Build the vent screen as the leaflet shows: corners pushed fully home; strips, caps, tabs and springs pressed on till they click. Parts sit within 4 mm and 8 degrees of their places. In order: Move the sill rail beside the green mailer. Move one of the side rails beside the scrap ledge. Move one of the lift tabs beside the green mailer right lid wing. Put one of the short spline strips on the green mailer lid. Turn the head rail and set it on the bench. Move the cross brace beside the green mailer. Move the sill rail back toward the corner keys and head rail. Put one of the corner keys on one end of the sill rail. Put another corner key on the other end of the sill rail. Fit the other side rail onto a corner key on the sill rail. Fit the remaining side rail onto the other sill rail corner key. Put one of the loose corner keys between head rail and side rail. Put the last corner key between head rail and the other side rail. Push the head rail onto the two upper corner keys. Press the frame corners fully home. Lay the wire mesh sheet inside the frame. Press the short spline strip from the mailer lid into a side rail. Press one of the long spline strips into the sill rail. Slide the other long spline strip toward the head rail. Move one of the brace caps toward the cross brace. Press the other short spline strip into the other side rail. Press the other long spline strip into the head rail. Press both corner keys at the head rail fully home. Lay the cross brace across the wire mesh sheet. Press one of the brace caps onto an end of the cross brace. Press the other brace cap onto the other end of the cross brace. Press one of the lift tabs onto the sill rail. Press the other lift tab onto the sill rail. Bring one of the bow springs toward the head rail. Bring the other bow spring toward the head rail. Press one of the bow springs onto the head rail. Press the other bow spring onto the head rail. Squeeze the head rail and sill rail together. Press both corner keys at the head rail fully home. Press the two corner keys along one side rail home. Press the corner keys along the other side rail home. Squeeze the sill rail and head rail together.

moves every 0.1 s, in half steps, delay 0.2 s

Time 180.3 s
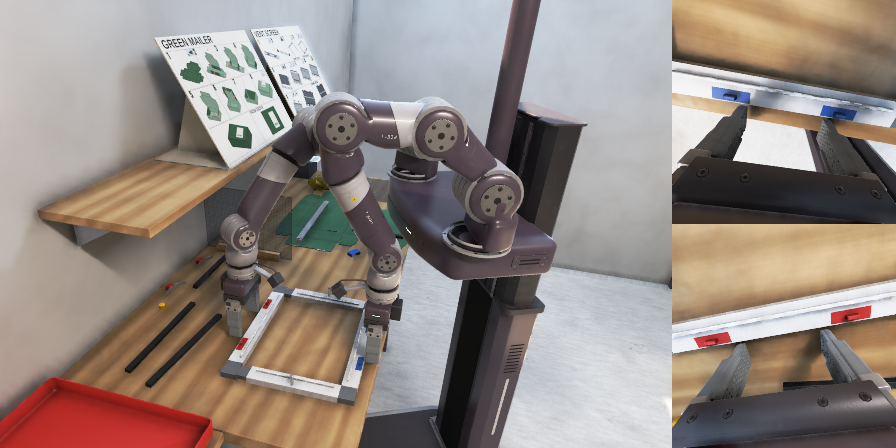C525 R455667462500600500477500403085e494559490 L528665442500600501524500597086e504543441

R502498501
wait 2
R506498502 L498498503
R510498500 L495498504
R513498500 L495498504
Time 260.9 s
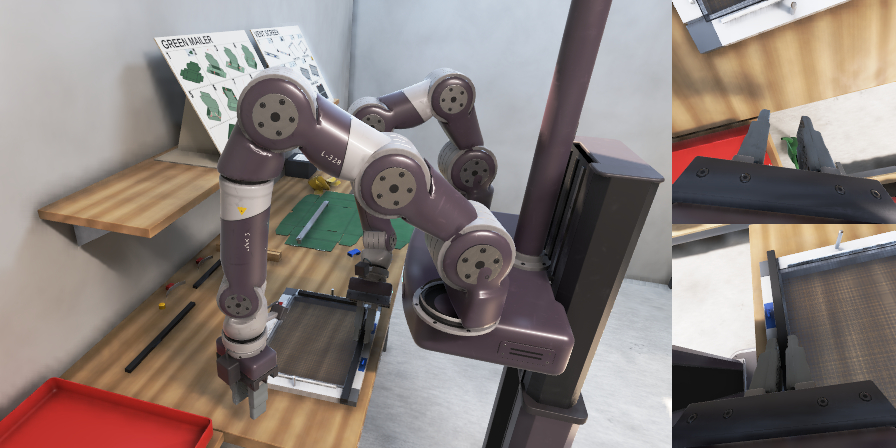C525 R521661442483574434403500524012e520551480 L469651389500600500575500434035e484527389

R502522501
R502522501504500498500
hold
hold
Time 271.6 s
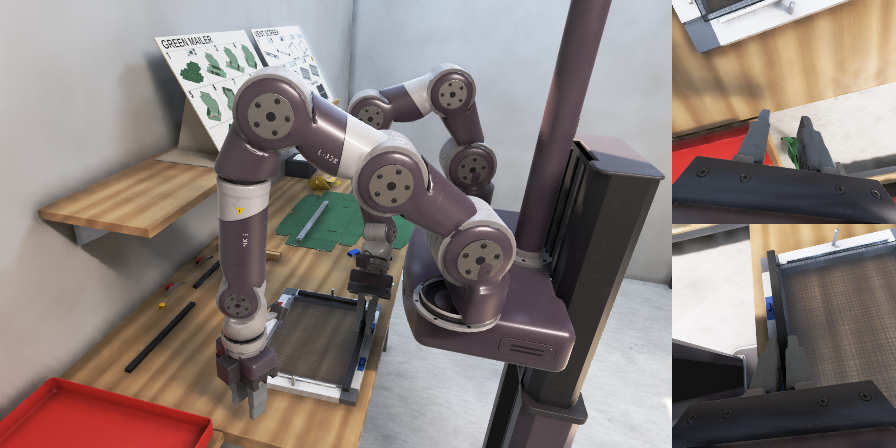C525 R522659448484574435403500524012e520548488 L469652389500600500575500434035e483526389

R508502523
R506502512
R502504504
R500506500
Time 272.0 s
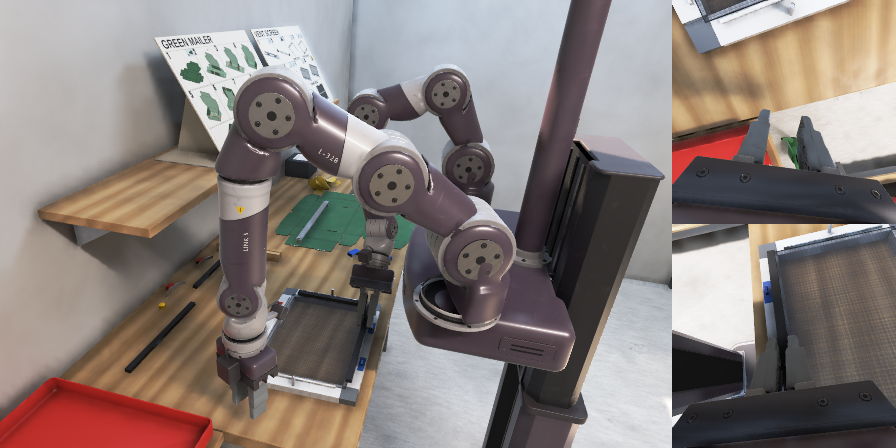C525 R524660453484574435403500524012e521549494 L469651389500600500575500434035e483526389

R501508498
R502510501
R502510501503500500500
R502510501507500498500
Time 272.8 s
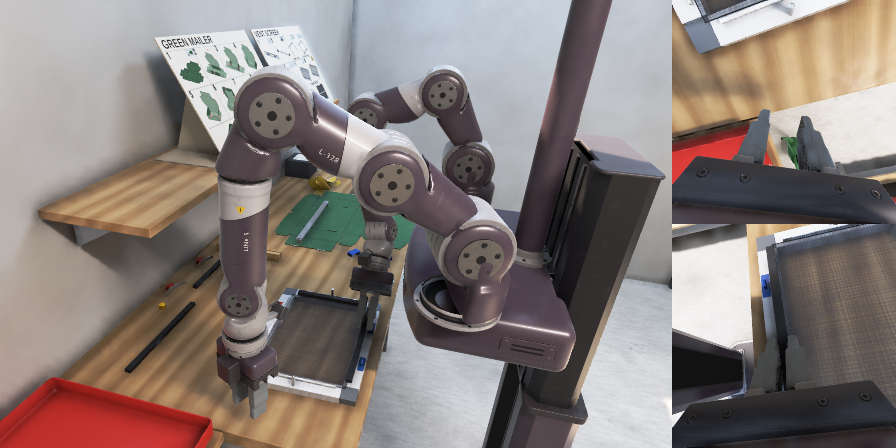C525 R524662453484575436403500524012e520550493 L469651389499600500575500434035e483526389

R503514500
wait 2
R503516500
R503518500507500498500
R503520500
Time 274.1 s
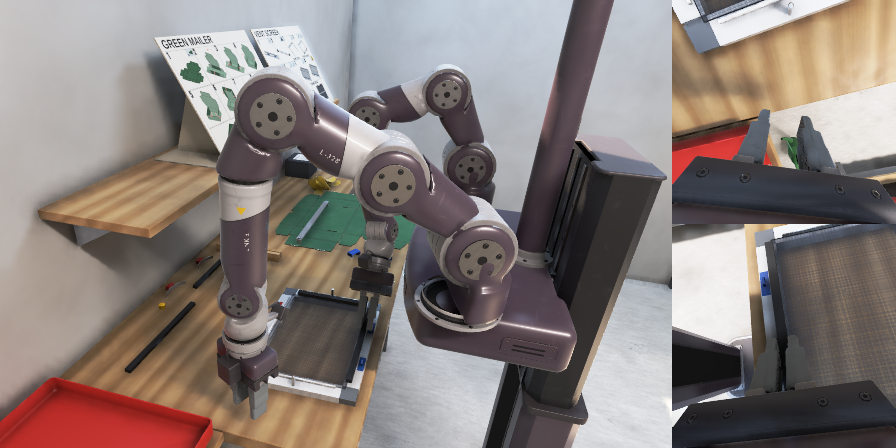C525 R524662453484577439403499524012e520549491 L469652388499600500575500434035e483527389

R503500500500500500500
hold
hold
R503498500
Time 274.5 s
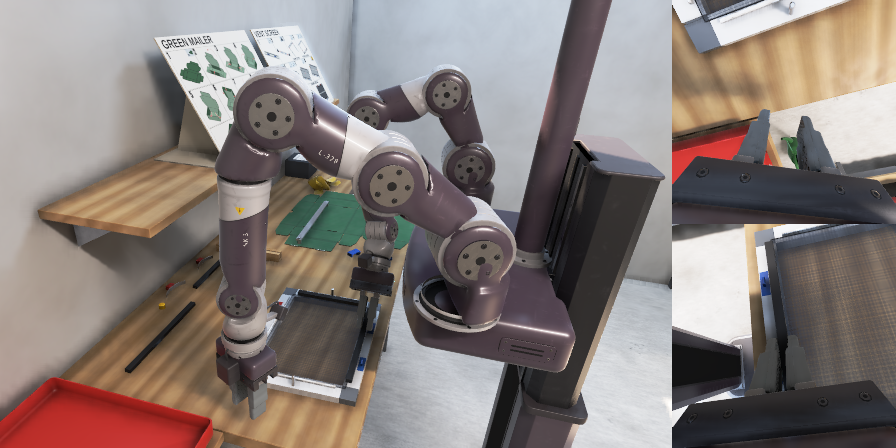C525 R524662453484577439403499524012e520549491 L469651389500600500575500434035e483526389

hold
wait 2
R502500501500500500512
hold
hold
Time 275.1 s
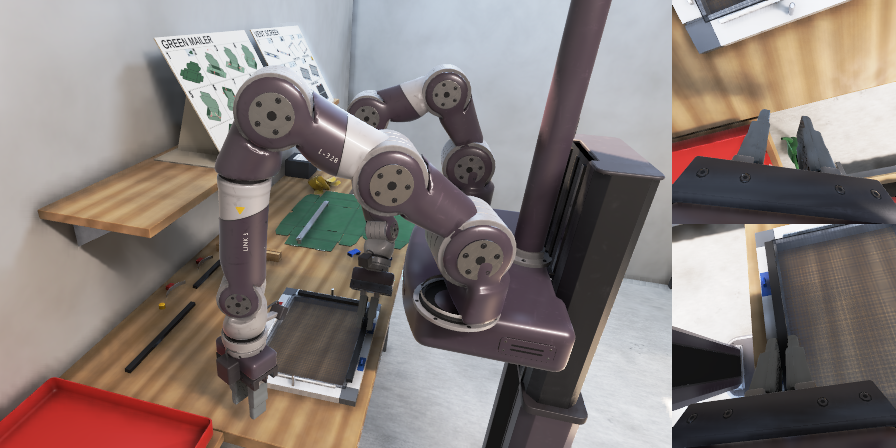C525 R524662453484577439403499524023e520549491 L469651389500600500575500434035e483526389

R503498500
R503490500
R501484496
R498482486497500500500
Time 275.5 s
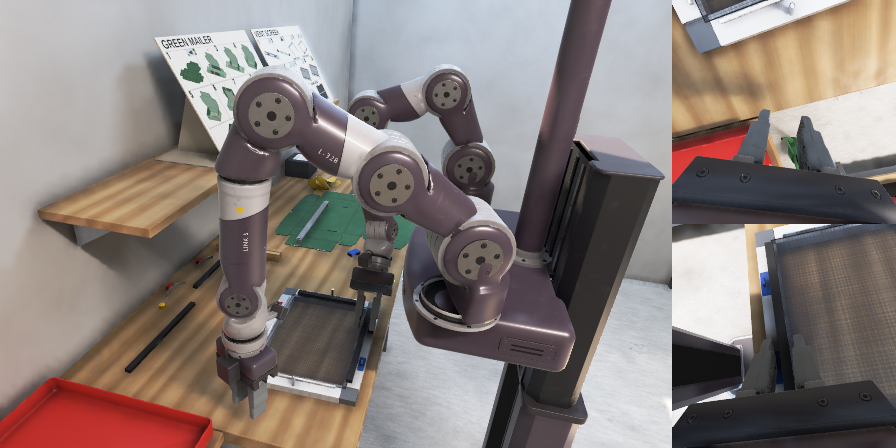C525 R524661453484577439403499524024e521548491 L469651389500600500575500434035e483526389

R493486472
R492490464494500501500
R493494462
R495496464494500501500
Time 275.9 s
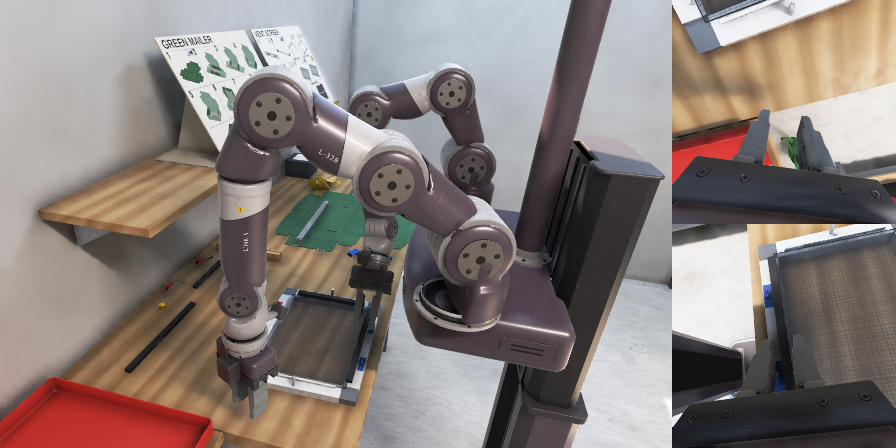C525 R522658448484576437403500524024e520546486 L469651389500600500575500434035e483526389

R495496469494500501476
R497498478
R497498483
hold
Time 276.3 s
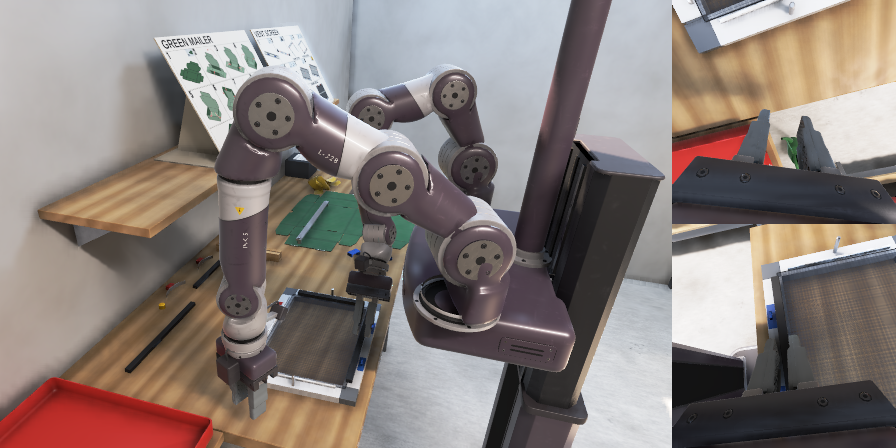C525 R521658442484574435403500524000e520547479 L469651388500600500575500434035e483526389

R501500498
R502502501
R502502501
R502504501
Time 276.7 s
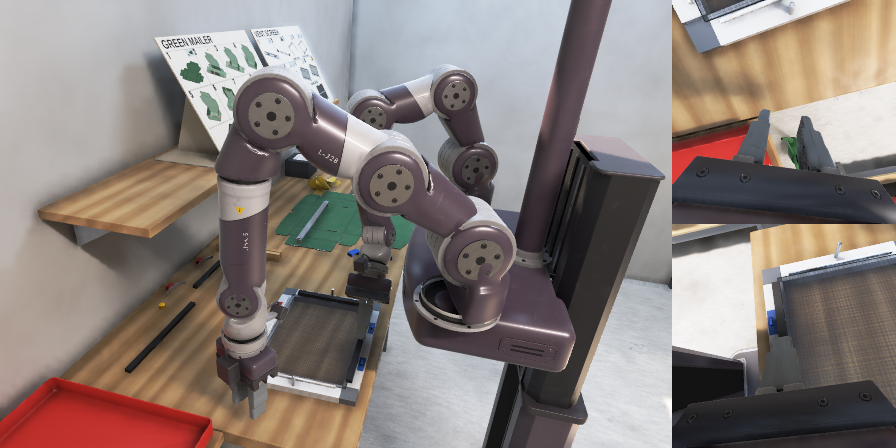C525 R521658441484574435403500524000e520547478 L469651388500600500575500434035e483526389

R503506500
R503508500
R503508500
R503510502
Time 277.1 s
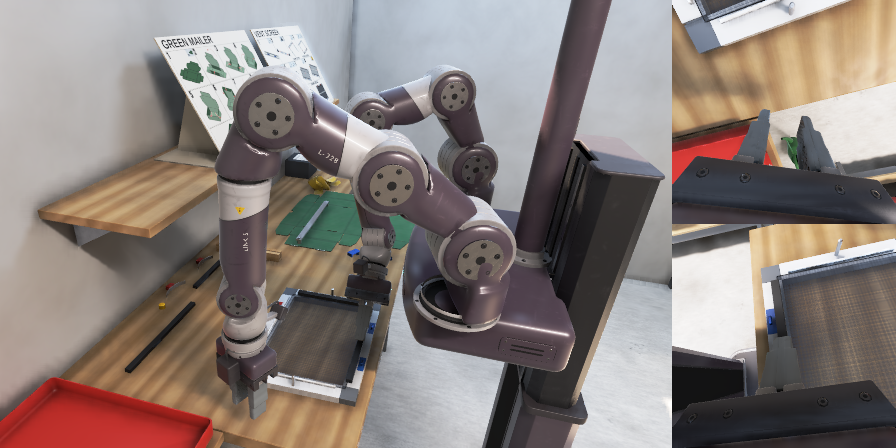C525 R520659440484574435403500524000e519548478 L469651389500600500575500434035e483526389

R503514502
R502518501
R503522500504500498500
hold
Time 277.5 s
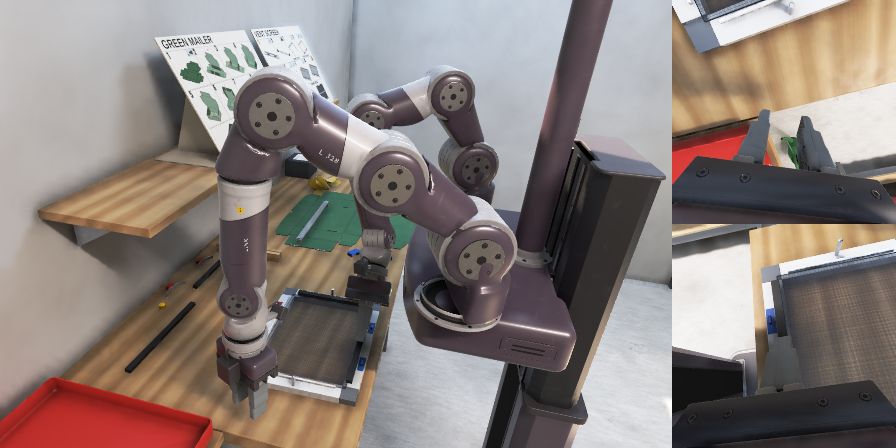C525 R520660441483573434403500524000e519549479 L469651388499600500575500434035e483526389

hold
hold
hold
R503516500503500500500
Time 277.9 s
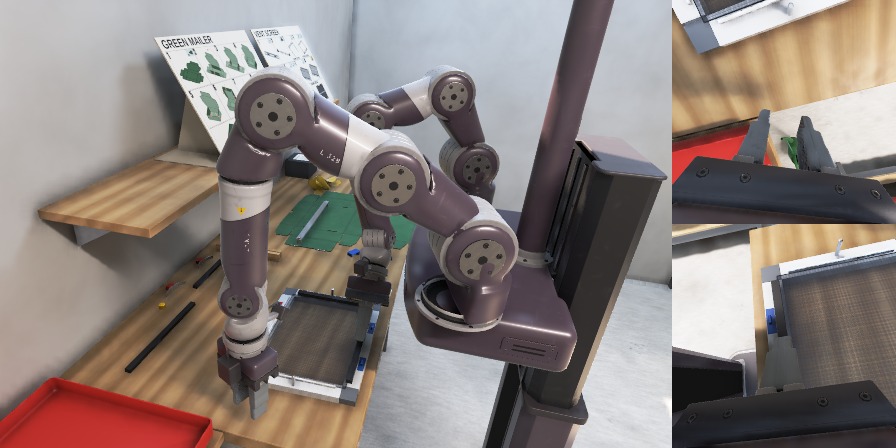C525 R520660441484574434403500524000e519549478 L469652388499600500575500434035e483527389

R503510500501500498500
R502504501501500498500
R502498501500500500500
R503484500
R503468500
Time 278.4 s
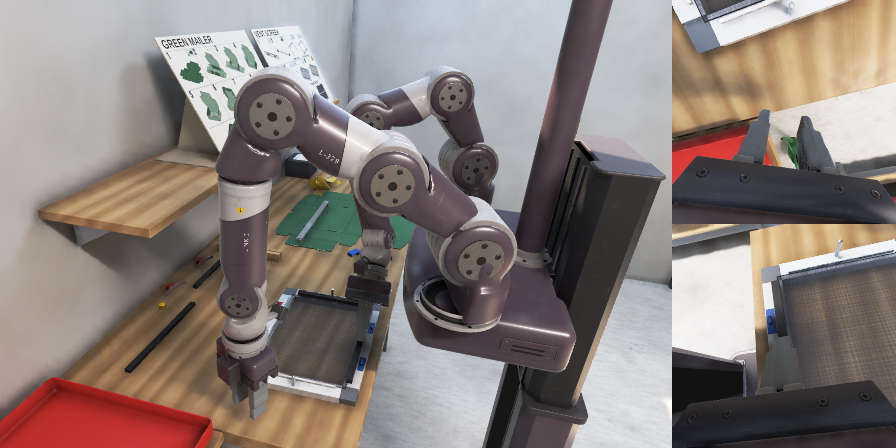C525 R520660441484573434403500524000e519549479 L469652388500600500575500434035e483526389

R503464500
R502470501e517468500
R502484501
R502494501
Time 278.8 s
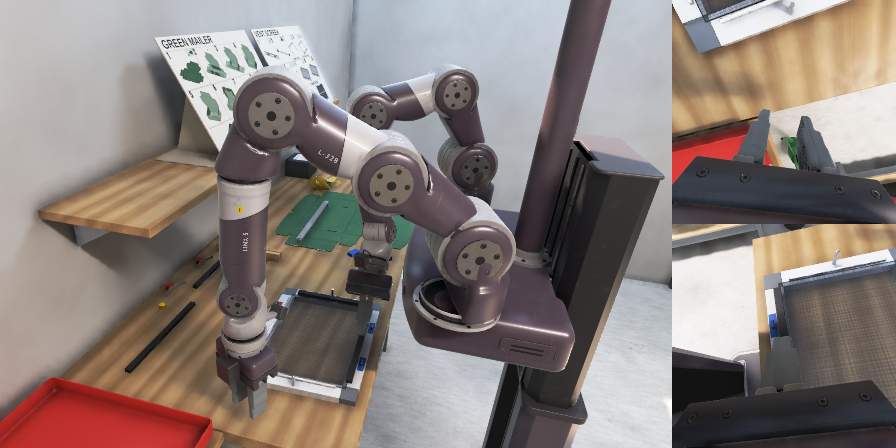C525 R521654440483573434403499524000e521542479 L469651389500600500575500434035e484526389

hold
hold
R481492509508494506537
R460484517518486513500
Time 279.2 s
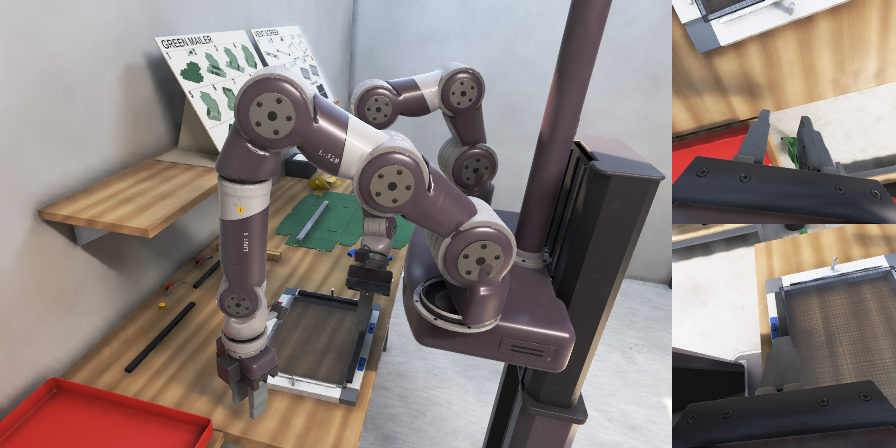C525 R520653440483573434403500524000e522542479 L469651389500600500575500434035e484526389

R437486525527476520500
R421492533534470525500
R408494537537468527500
R407496538540468527500
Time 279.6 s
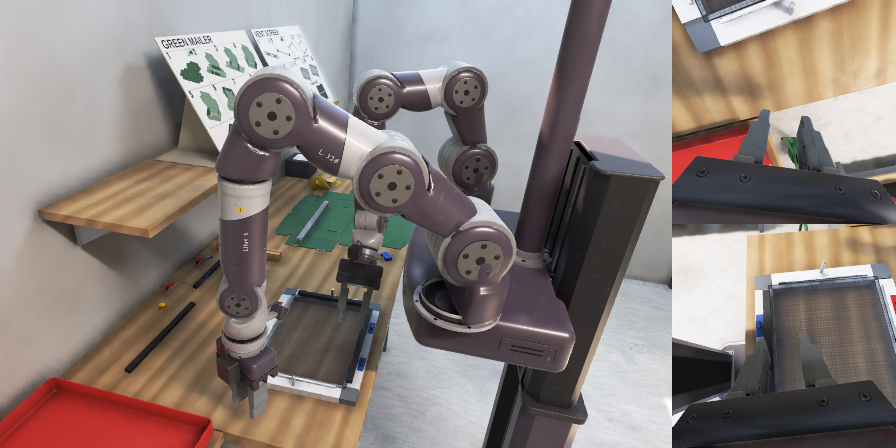C525 R511651444483580443401487511037e523534478 L469651389500600500575500434035e484526389

R404498539541470525500
R404498539542470524500
R403498540542470524500
R402500542543470522500
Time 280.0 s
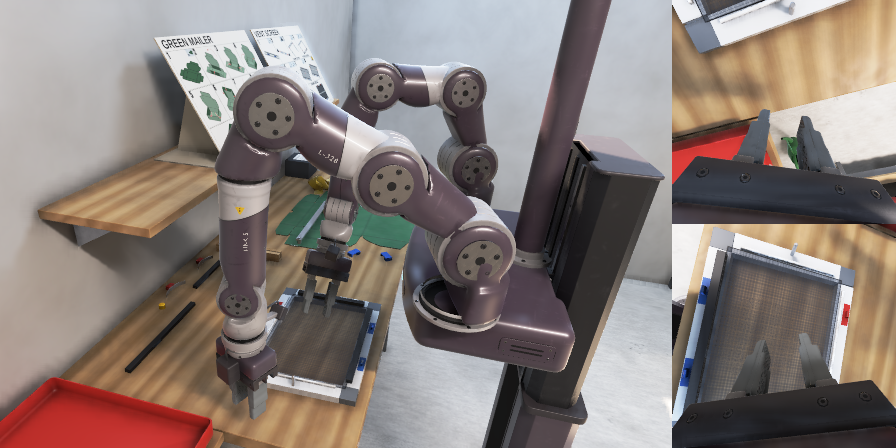C525 R491650452478590462406470482037e521531476 L469651389500600500575500434035e484526389

R399500542543472519500
R399500542545474516500
R395500544547474514500
R392500545545474513500
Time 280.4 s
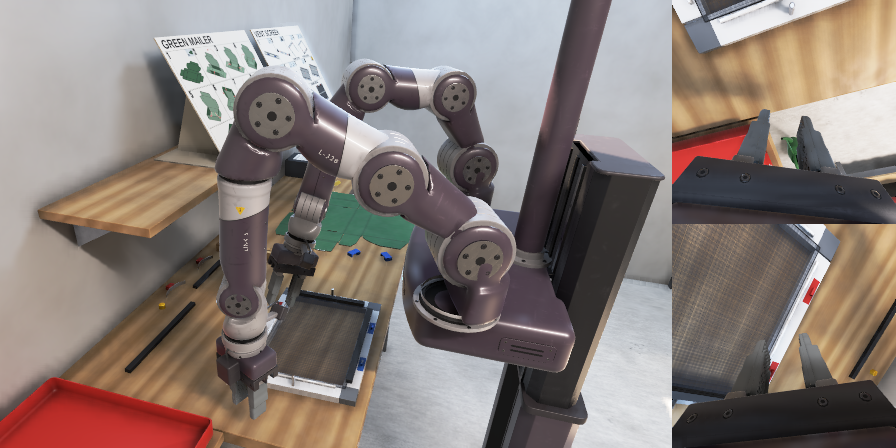C525 R470651461471594484418467454037e513533473 L469651388499600500575500434035e484526389

R391500544544476510500
R392500545546478509500
R402500542542482506500
R410498538538484503500
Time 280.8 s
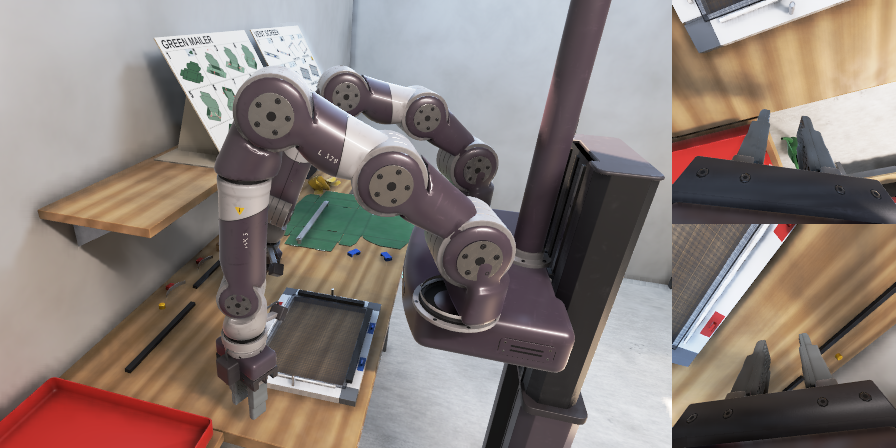C525 R448651470465593509430480431037e502538470 L469652388499600500575500434035e484526389

R429500529530488503500
R446500522523492502500
R469500515514496501500
hold
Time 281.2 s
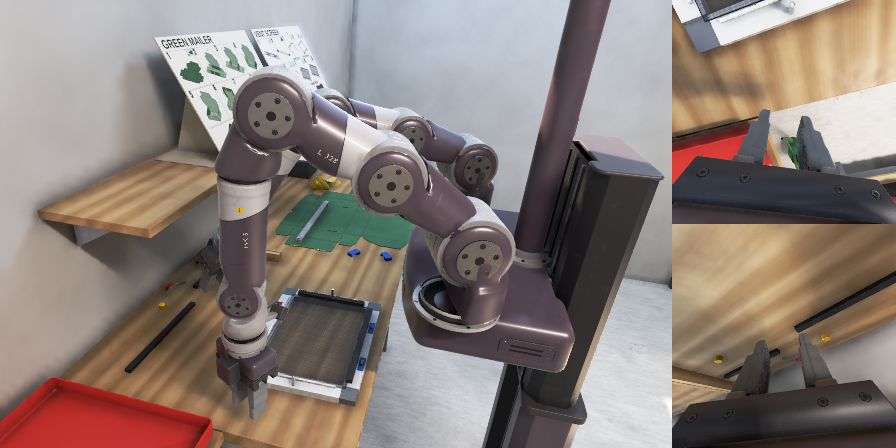C525 R430651477461588527438497421037e498549469 L469651388499600500575500434035e484526389

hold
R503498500
hold
B500493500
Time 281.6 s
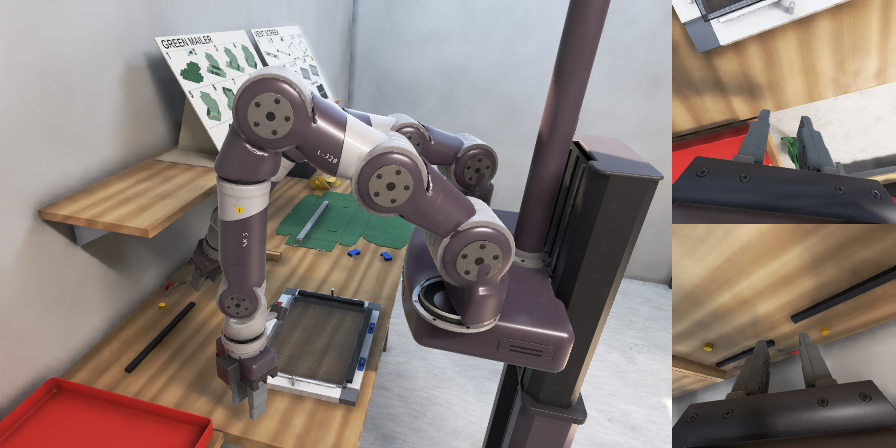C525 R428651478461587530439500421037e498551469 L469651388500600500575500434035e484526389

B500479500
B500463500
B500451500
B499443499
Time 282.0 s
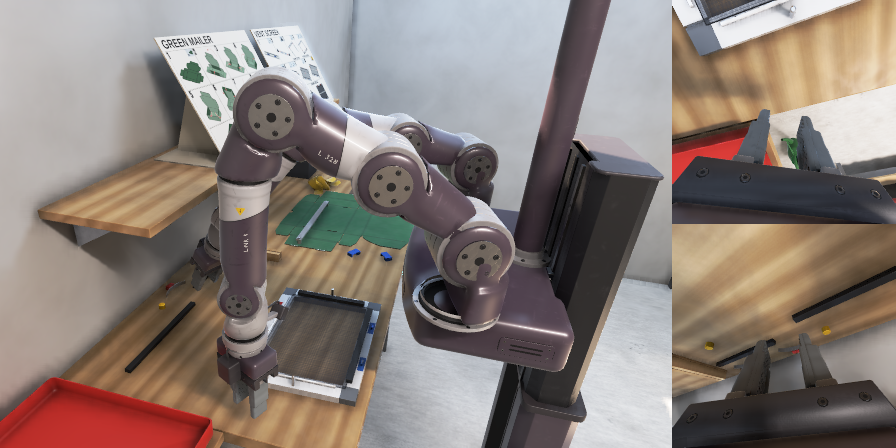C525 R428651482461587531439501421037e500550476 L470652392500600501575501434035e486526397

B499440499
B500444500
B500452500
B500464500
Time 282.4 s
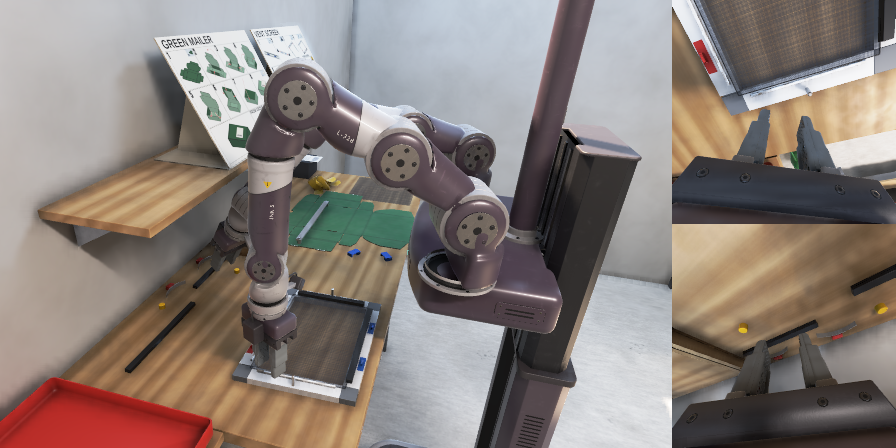C525 R435651507461587530439500421037e506551499 L477651417499600500575500434035e492526420

B500480500
hold
hold
hold
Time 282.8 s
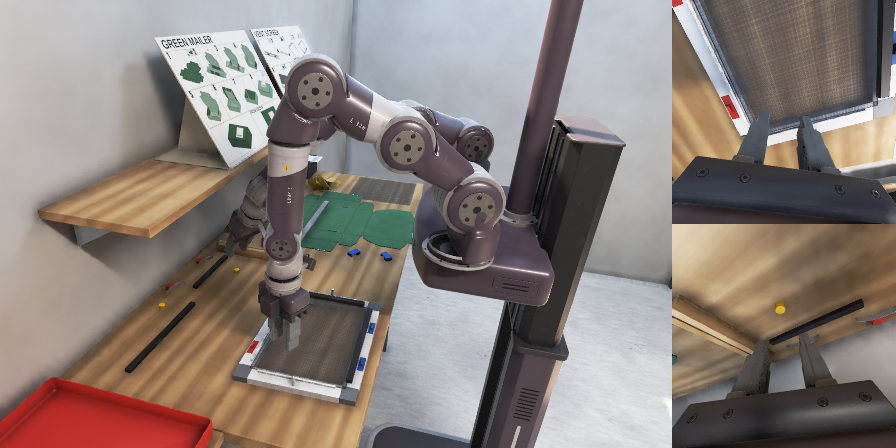C525 R439651520461587530439500421037e508551509 L480651430499600499575500434035e494526429

hold
hold
hold
hold
